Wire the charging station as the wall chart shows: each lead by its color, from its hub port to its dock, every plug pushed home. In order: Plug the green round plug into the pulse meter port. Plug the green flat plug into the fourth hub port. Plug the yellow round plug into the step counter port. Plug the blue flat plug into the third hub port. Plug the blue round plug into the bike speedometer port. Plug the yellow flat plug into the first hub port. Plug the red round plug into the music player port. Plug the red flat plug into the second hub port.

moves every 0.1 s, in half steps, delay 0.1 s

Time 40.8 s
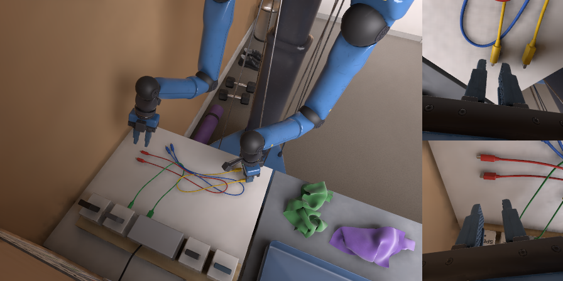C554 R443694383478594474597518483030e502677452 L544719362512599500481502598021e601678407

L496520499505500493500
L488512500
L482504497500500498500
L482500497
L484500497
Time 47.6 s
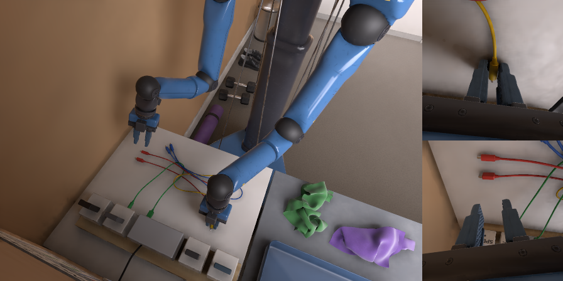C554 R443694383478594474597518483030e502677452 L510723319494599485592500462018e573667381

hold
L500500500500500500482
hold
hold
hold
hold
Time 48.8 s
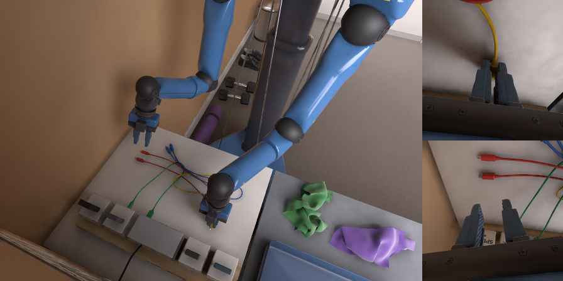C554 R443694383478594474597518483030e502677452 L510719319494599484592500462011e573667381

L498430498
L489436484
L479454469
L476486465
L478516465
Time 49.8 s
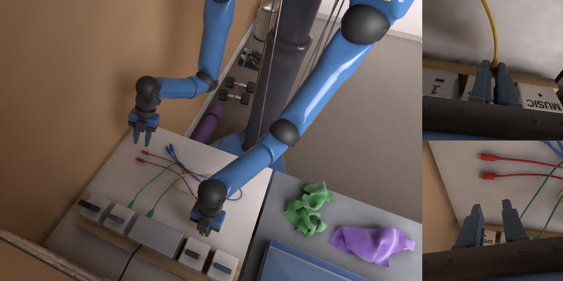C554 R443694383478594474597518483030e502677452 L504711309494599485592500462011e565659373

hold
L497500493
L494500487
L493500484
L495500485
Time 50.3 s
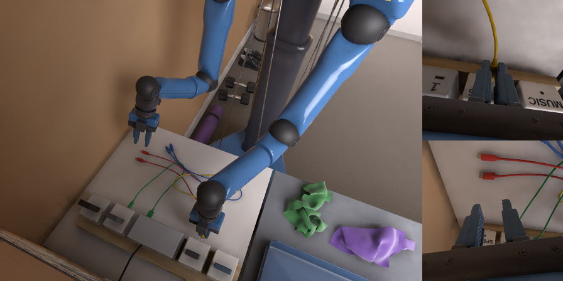C554 R443694383478594474597518483030e502677452 L503711307494599485592500462011e564657371

L495498483
L495498483
L493498482498500502500
L494498480
L493498482
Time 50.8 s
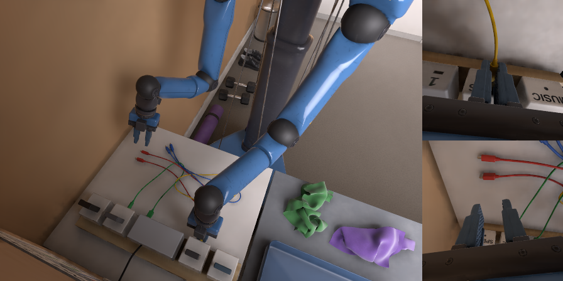C554 R443693384478594474597518483030e502677452 L501711304494599486592500461011e562654368

hold
L499498494
L500498500
L502498502
L503498505
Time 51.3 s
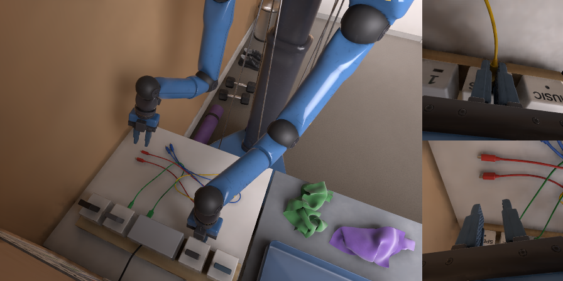C554 R443694383478594474597518483030e502677452 L501711304493599485592500461011e563655369

L503498505
L503498505
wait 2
L503498505500500498514
L503498505500500498511
hold
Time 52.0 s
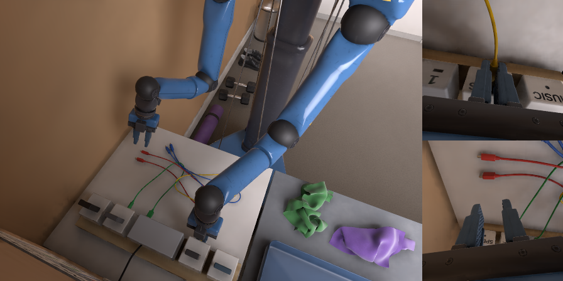C554 R443694383478594474597518483030e502677452 L501711304493598484592500461011e563656369

hold
hold
hold
R502502500498506498500 L501488504
R505504505497518493500 L506464513
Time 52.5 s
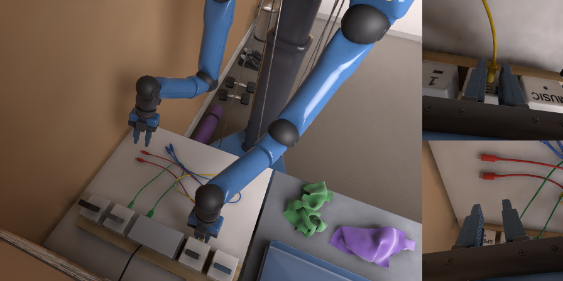C554 R443694384478594474597518483030e502677452 L502711305494599484592500461022e563656370

R508506510494534487500 L517450528500502502500
R513510515493548482500 L534450547497506504500
R517514520492558478503 L552458567497512506503
R519516520490566478500 L566472580495516507500
R519516520490570476500 L573482586492516509505
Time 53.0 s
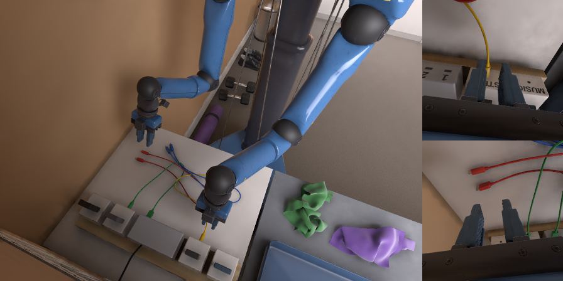C554 R446697387482595476583502444030e504677455 L511699317489598482590502456022e575667381

R519518520492570476496 L574486590492516509500
R518518522492570476495 L573486588494516509505
R516518522494572476500 L569486583494516509500
R517516520496572477505 L560488571493514507500
R519516520496572477500 L545492554495512503500
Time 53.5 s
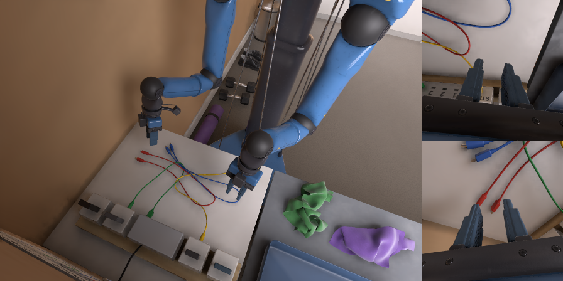C554 R451702392489597479527483405028e507678458 L530694340477595477582506443029e597677402

R519518520496572477500 L526496532498508502500
R519518520498572479500 L510500512
R517518520500572480500 L502500502
R517516518500572480500
R517516518502568480503
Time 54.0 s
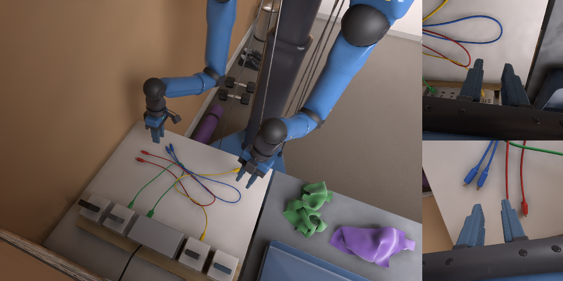C554 R456706398496598483458482411028e510678462 L535694345475594477579506439029e601678406

R517514518501562482500
R513512515503550486500
R508508510502536490500
R505504507501522494503
R504502503500510498496
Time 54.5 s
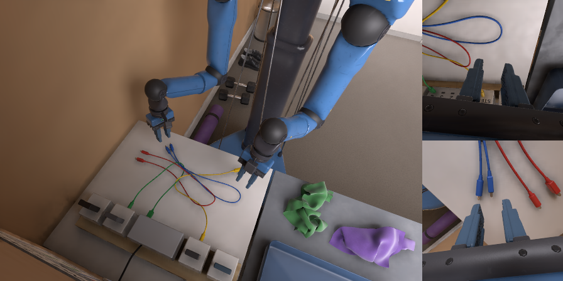C554 R460710401501599485420492441031e512678464 L535693345475594477579506439029e601678406

hold
hold
hold
hold
hold
R500512488505502495492
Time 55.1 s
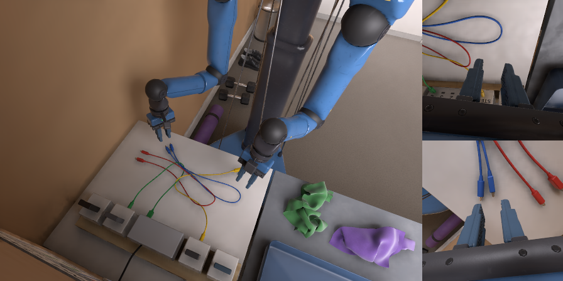C554 R460710402501599485418492443027e512678464 L535694345475594477579506439029e601678406

R502524478508506489490
R504528480506506491500
R502526490503502494500
R501526496
R500526500
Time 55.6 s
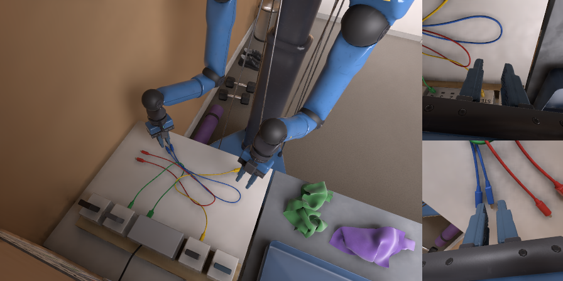C554 R460717398507599489417500445017e509678461 L535694345475594477579506439029e601678406

R500526502
R500526500
R500516500
hold
hold
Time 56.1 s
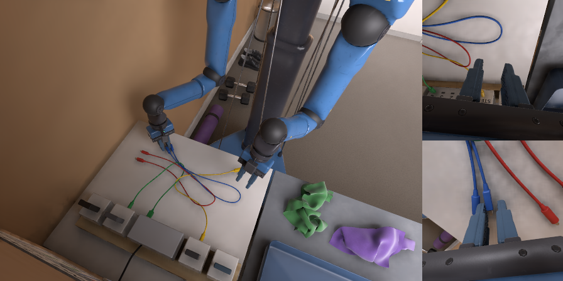C554 R460722398507599489417500445017e510678462 L535694345475594477579506439029e601678406

R502502502500500500483
hold
hold
hold
hold
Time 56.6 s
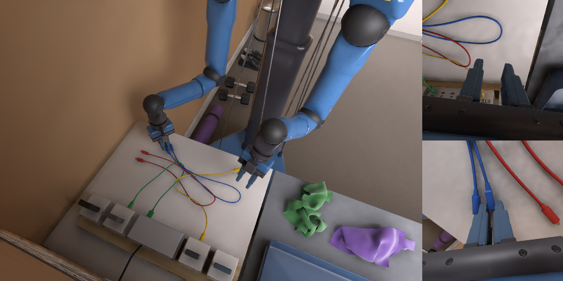C554 R460722398507599489417500445009e510678462 L535694345475594477579506439029e601678406

hold
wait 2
R500476500
R500450498500500502500
R502430490491494506500
R504422480482484509500
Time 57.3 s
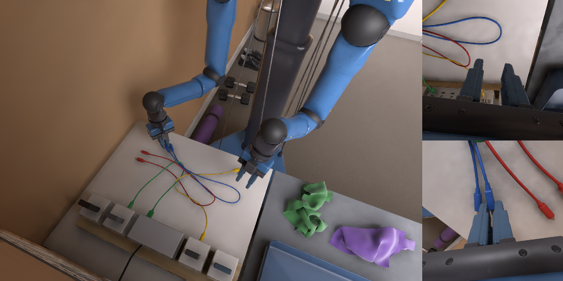C554 R460715397506599488417498445009e510678461 L535694345475594477579506439029e601678406

R511438465480466506500
R519462453481450502500
R523482447482444499500
R523494447483444495500
R524498450483442493500
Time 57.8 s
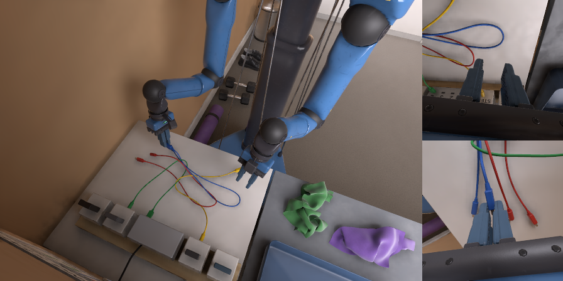C554 R465703386511596474445484418009e506677457 L535694345475594477579506439029e601678406

R524498450483442495500
R524498450481444494500
R526498450481446492500
R526498452482446490500
R526498452480446490500
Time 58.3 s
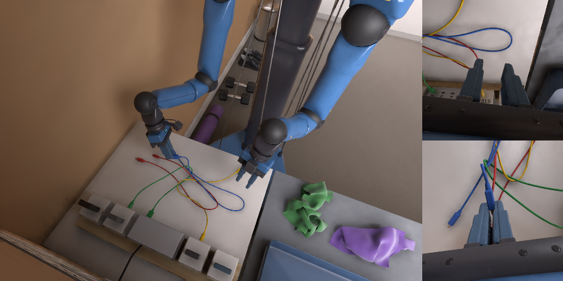C554 R471703372533590470493470405009e499675448 L535693345475594477579506439029e601678406

R526498452478448490500
R526498452476450487500
R526496452476452485500
R526496452477454483500 L496500501500498502500
R525494454476456479500 L471502501502494509500
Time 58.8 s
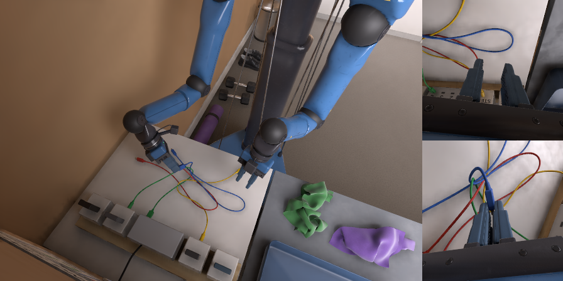C554 R478703359557578473532449420009e491671436 L535693345475594476579506439029e601678406

R525494454476458479500 L442502503507490518500
R523496454469462482500 L410502503511482527500
R522496451462464484500 L387502502515478536500
R521496453458468486500 L379502505517478538500
R521494457460472488500 L385500506517478536500
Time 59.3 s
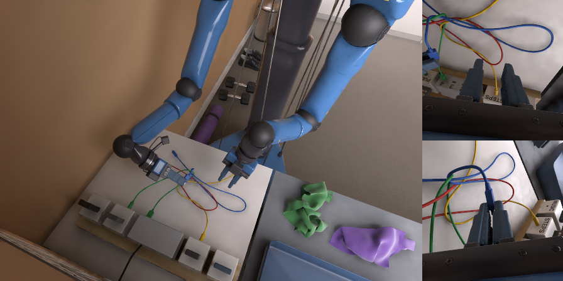C554 R485701346578559479546424455009e484663423 L513694346457588480583530453029e594677402

R515496466465480493500 L407498504515482529500
R511498476474486495500 L436498502510488520500
R507498487486492497500 L467498502506494511500
hold
hold
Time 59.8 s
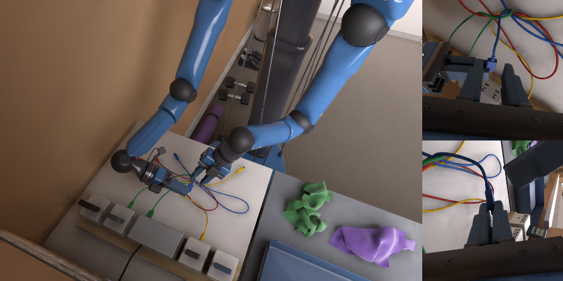C554 R488701339584549479546413481009e482659417 L495695347444581483581549467029e589676399

L502500500
hold
hold
L493512497500500502503
L485522495
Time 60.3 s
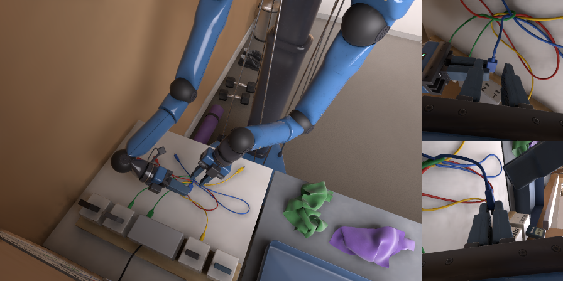C554 R488701339584549479546413481009e482659417 L495695347443581483580550467029e590676399

L483524495498500500500
L483524495498500500497
L485524495
L486518497
L492510498
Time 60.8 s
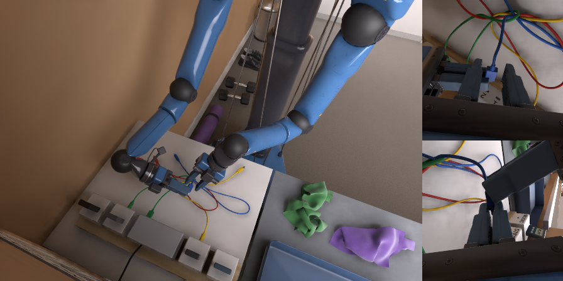C554 R488701339584549479546413481009e482659417 L490702345443580483580550467032e588675398

L498502500500500500470
hold
hold
hold
R500500500500500500514
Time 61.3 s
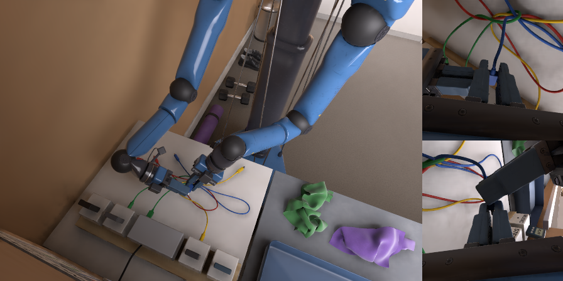C554 R488701339584549479546413481009e482659417 L489703345443580483580549467016e587675398

R500500500500500500511
hold
hold
hold
hold
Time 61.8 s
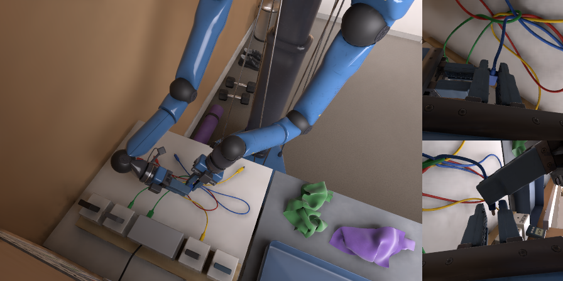C554 R488701339584549479546413481020e482659417 L489703345443580483580550467016e587675398

R498498502
R478488506
R457476514500500502500
R440472527495500515500
R433478540490502533506 L498500500498500498500
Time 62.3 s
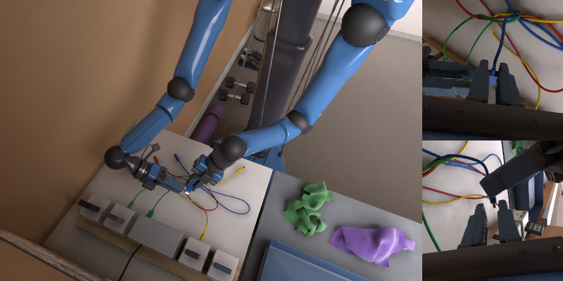C554 R479697342582553478550415482020e479659419 L489703345443580483580550467016e587675398

R437490549486504550500 L488502489496500491500
R447498555482504560504 L474506479491500482500
R450500559486504562500 L458510465488500469500
R449500561492504560505 L444510452484500458500
R447500561497504556500 L439510447484500456500
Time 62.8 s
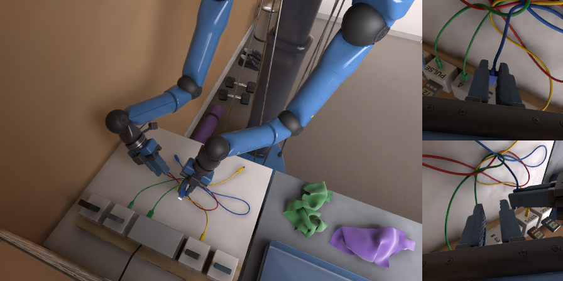C554 R464695357543584467586451488024e488670435 L481705338462589475589527463016e571669391

R447502563502504553504 L441510450484500458500
R447498565506504550500 L455514459488500467500
R448496567509504547500 L472520468492500480500
R450494566510502545500 L485526475496500491500
R453494562510500545500 L492528480
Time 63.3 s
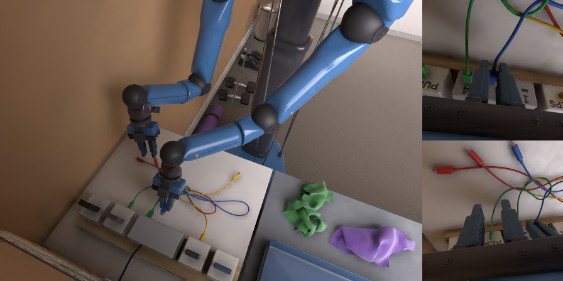C554 R450695375500596471598495483028e496675446 L469710327486593466592500461016e549652383

R459494551506500540500 L496518489
R470496537504500531505
R484498519502500519500 L500500500
hold
R500500500
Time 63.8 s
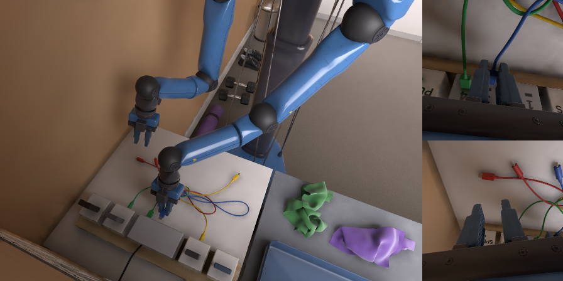C554 R443694384478594474597518483033e502677452 L469713326486593466592500461016e549651382

R500500500500500500497
R500500500
hold
hold
hold
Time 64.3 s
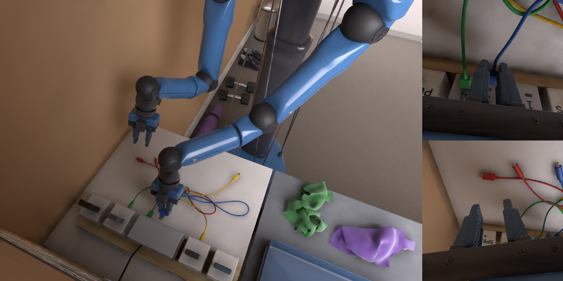C554 R443694384478594474597518483030e502677452 L469713326486593466592500461016e549651382

hold
hold
hold
hold
hold
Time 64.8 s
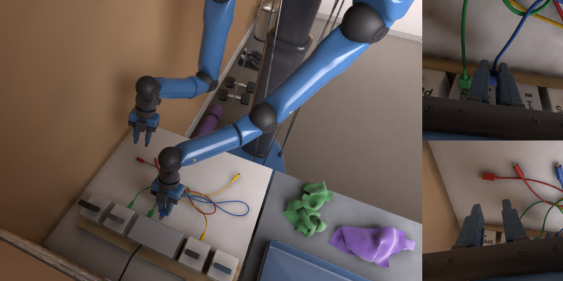C554 R443694384478594474597518483030e502677452 L469713326486593466592500461016e549651382

L497498493
L494498487
L493500482
L493500482
L493498482
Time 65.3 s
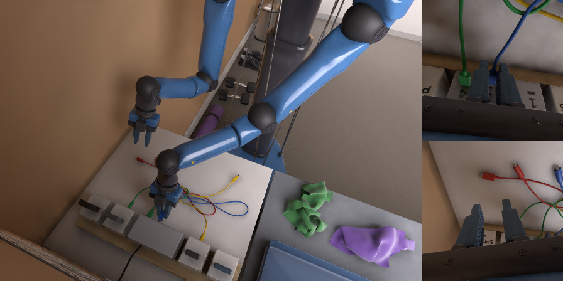C554 R443694384478594474597518483030e502677452 L467712322486593466592500461016e546648379

L495500485
L493500482
L492500480
hold
hold
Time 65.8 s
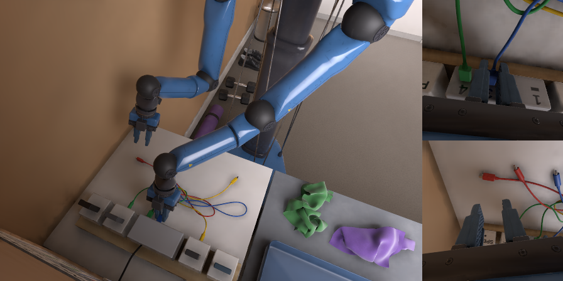C554 R443693384478594474597518483030e502677452 L466712321486593467592500461016e544644377

L497500493
L500500500
L502500502
L503500505
L503500505
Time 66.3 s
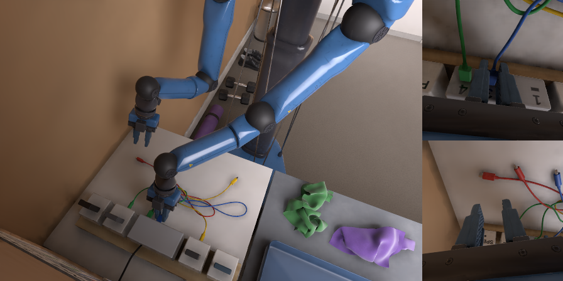C554 R443694383478594474597518483030e502677452 L466712320485593466592500461016e545646378

hold
hold
L503500505500500500514
L503500505500500498511
L503500505500500498500
hold
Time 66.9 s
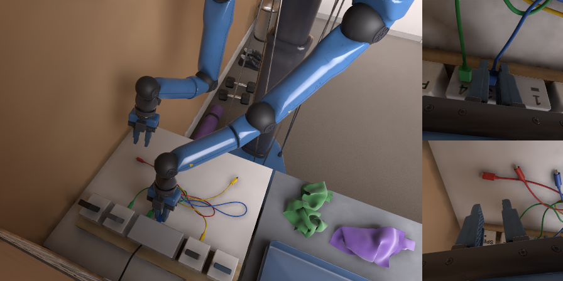C554 R443694384478594474597518483030e502677452 L467713321486593466592500461029e545646378

R502500498498506498500 L501488506
R507504497497518495500 L504466511
R513508496496532491500 L515450519
R519510498494546487500 L533442527500502500500
R523510496491558482500 L559450530502506500500
